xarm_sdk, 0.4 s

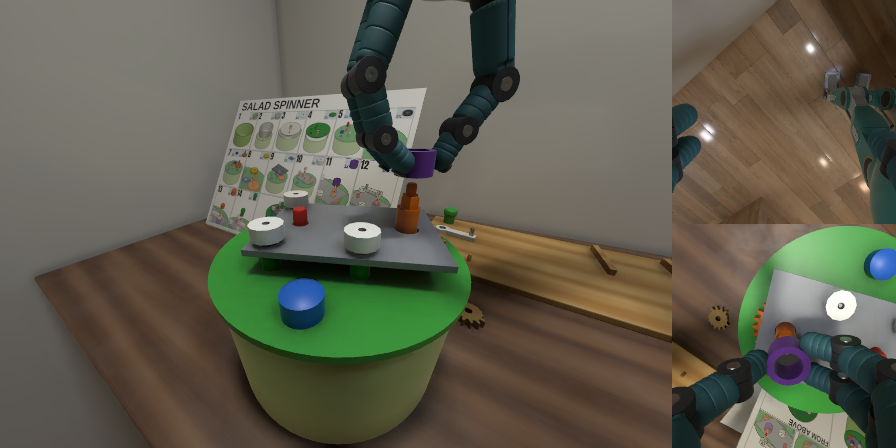R 337 -138 199, -1 1 -100, 14 99 1, 19, tips 0 -17 145, 12 18 146, -12 19 147. L 233 419 302, 1 0 -100, -1 -100 0, 112, tips 0 65 146, 12 -64 147, -12 -64 147. Base. Head -18 24. Camera 196 -29 216, 87 -28 -41, -31 -95 0
right.set_servo_cartesian([336.7, -137.8, 199.2, 179.5, -0.5, 172.1])
right.set_gripper_position(127)
right.move_thumb(0.0, -17.4, 145.1)
right.move_index(11.5, 18.2, 146.0)
right.move_middle(-11.5, 18.9, 146.7)
left.set_servo_cartesian([233.2, 419.4, 301.9, -179.8, -0.8, -0.5])
left.set_gripper_position(758)
left.move_thumb(0.0, 65.5, 145.8)
left.move_index(11.5, -63.9, 146.9)
left.move_middle(-11.5, -64.1, 146.8)
base.move(0.0, 0.0, 0.0)
head.move(-18.1, 24.1)

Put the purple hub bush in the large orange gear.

right.set_servo_cartesian([337.0, -138.4, 177.1, 178.8, -0.4, 172.1])
right.set_gripper_position(29)
right.move_thumb(0.0, -7.8, 141.8)
right.move_index(11.5, 11.2, 144.0)
right.move_middle(-11.5, 10.8, 144.4)
left.set_servo_cartesian([233.2, 419.2, 301.9, -179.8, -0.8, -0.5])
left.move_thumb(0.0, 66.4, 146.0)
left.move_index(11.5, -64.3, 147.1)
left.move_middle(-11.5, -64.5, 146.9)
base.move(-0.1, 0.0, 0.0)
